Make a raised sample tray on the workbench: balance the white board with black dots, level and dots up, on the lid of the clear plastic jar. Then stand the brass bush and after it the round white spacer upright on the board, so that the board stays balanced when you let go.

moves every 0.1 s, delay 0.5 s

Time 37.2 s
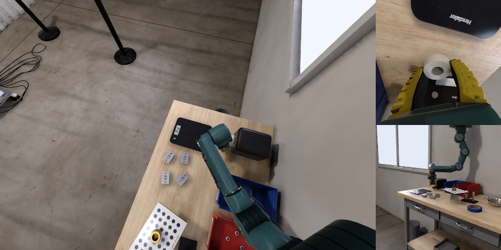C569 R545684295525597506478499598046e547626219

hold
R489499498500496500500
R477497495500492500500
R464496492500488500500
R456495491500485500500
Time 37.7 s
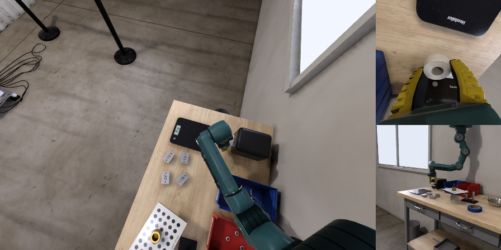C569 R544679294525597506479500598046e547625219

R451493490500483500500
R450492488499482501500
R451493487499482501500
R453493487499482501500
R455492487499481501500
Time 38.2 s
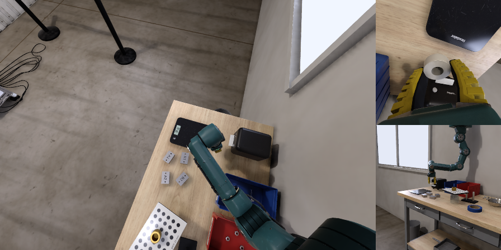C569 R529678292525596511462500593046e548625219

R458492486500481501500
R460493485500482501500
R462493484499482500500
R463492483499481500500e488502503
R466492482500482501500
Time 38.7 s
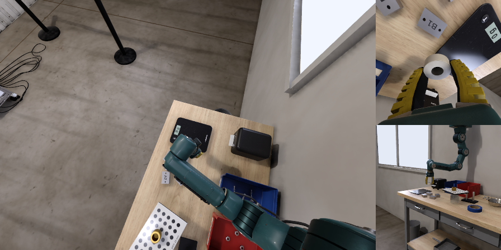C569 R503673285520596518433500574046e544625222

R469492482500482501500
R471492481499482500500
R474493480499482500500
R476493479500482501500
R479493478500482501500
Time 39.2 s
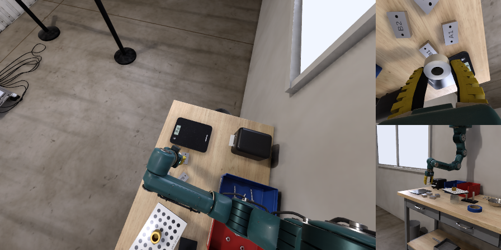C569 R483669276512596524412500547046e538624224

R481492476499481500500
R484492475499481500500
R486493474500482500500
R490493473500482500500
R493493472499482500500
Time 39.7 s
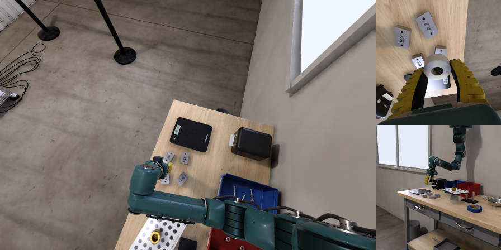C569 R473669267503596527401499513046e540628226

R496494470499482500500
R499494468500482500500
R502494466500482500500
R505495465499482500500
R509496463499482500500
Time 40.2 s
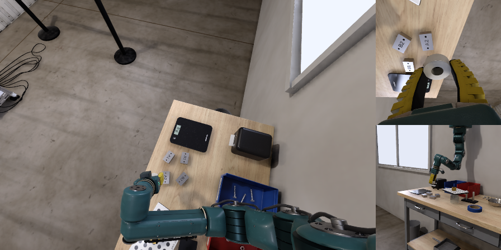C569 R466665252494596526403500477046e541628224

R513496460499482499500
R517498457499482499500
R519500455499483500500
R521503454500484500500
R521505454499485499500
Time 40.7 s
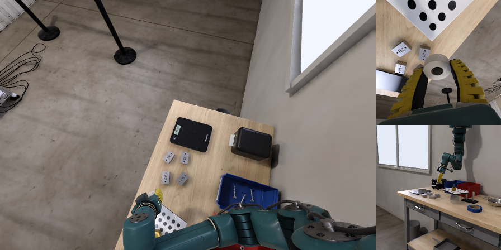C569 R468662233485596522416500446046e548628223

R517509456499487499500
R512512461499490499500
R506512471499493499500
R501509482499496500500
R499505491
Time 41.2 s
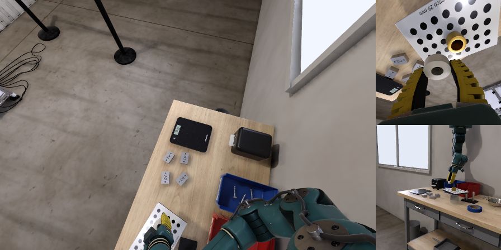C569 R479662209479596517438500422046e556628228

hold
hold
hold
R500504500e501494501
R500509500
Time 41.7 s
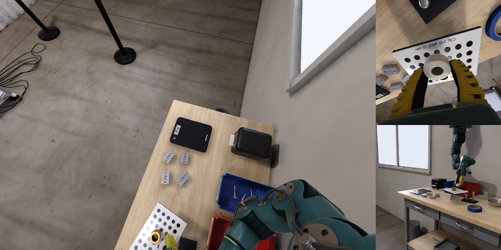C569 R482667195478596514447500415046e555628228

R499514500
R500517500499500499500
R500513500
R500509500500500500500
R500506500
R500503500
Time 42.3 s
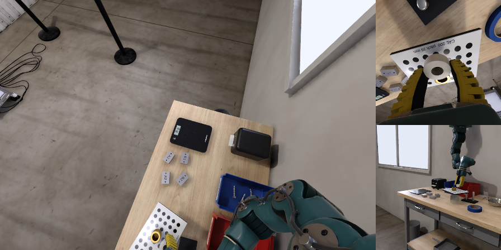C569 R476667192478596514446500416046e550623225

hold
hold
R500500500500500500525
hold
hold
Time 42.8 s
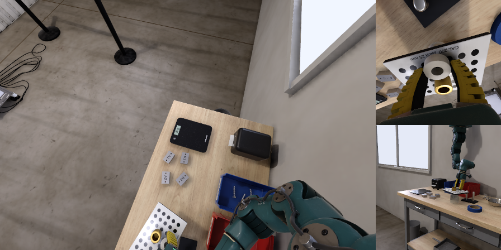C569 R476672192479597514446500416046e550624225

hold
hold
hold
R500497499
R501493499
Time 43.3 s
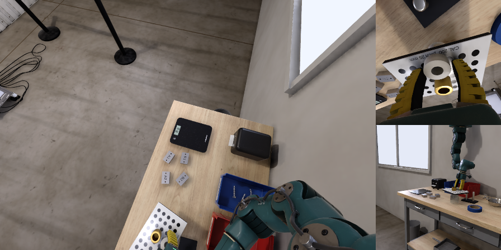C569 R476673192478597514446500416067e551624225

R503484498
R505474497
R506465495
R507459495
R507457496
R506459496
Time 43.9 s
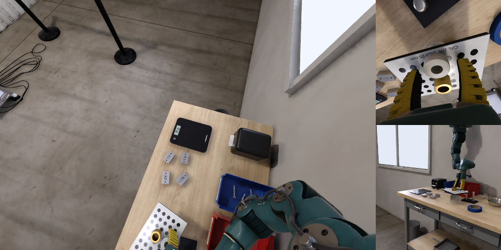C569 R477670192478597514446500416070e550624225

R506463496500500500522
R506469496
R505477498
R502487498
hold
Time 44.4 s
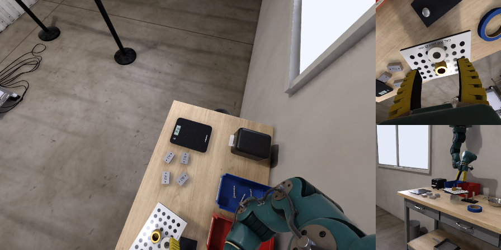C569 R480650190478597514446499416070e548621222

hold
hold
hold
hold
hold
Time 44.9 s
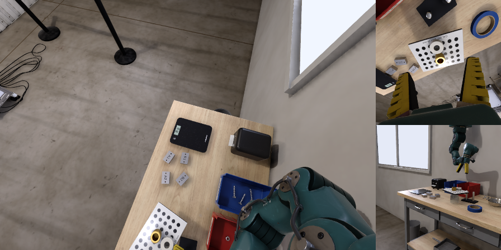C569 R482637188478597514446499416092e548613222

hold
hold
hold
hold
hold
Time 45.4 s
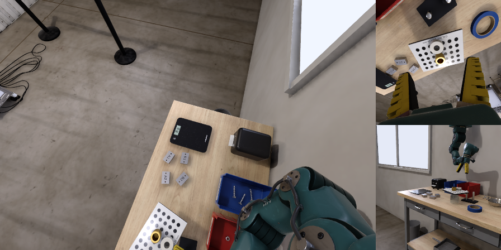C569 R482637188478597513446499416092e548613222

hold
hold
hold
hold
hold
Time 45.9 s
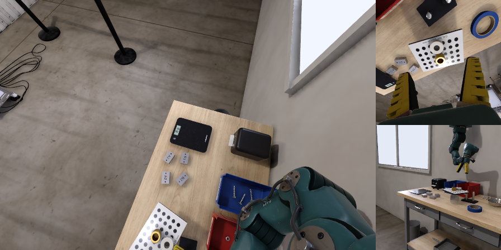C569 R482637188478597513446499416092e548613222

done
